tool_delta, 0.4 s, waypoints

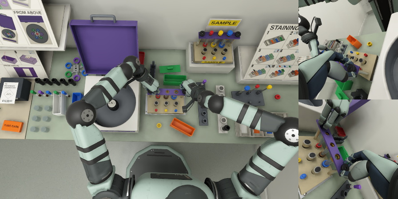R 172 895 267, -1 100 -1, -37 0 93, 18, tips 13 24 104, 21 54 105, 5 55 105, -8 34 53. L 5 896 270, -1 100 -1, -88 -1 48, 19, tips 11 -22 105, 20 -53 106, 5 -54 105, -8 -34 53. Base. Camera 1036, 0 97 25, 100 0 0

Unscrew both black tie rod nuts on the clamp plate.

R500500500500500413485t502526489i497486495m500487494r500500497 L499499501500499413486t505473490i498515494m500511495r500500497 B500500500
